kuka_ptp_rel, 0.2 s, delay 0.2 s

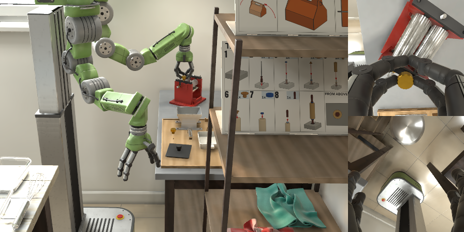R joints 52 -28 75 56 134 129 -138, 315 -493 87, 0 0 -100, -76 -65 0, 126, tips 18 -74 147, 18 74 147, -18 74 147, -18 -74 147. L joints 19 3 46 72 68 -165 -130, 498 374 171, 1 13 -99, 100 -4 1, 0, tips 18 8 142, 18 -3 140, -18 -18 146, -18 17 146. Torso joints 815. Base. Camera 429 -1801 869, 1 92 -40, 100 0 2

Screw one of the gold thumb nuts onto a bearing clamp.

L: PTP_REL {A1 0.01, A2 0.00, A3 0.07, A4 -0.13, A5 -0.21, A6 0.23, A7 -0.22}
L: GRIP(17.9)
L: SET_thumb({thumb_x 0.0, thumb_y 5.3, thumb_z 2.1})
L: SET_index({index_x 0.0, index_y -8.1, index_z 3.2})
L: SET_middle({middle_x 0.0, middle_y -8.0, middle_z 3.0})
L: SET_ring({ring_x 0.0, ring_y 8.1, ring_z 3.1})
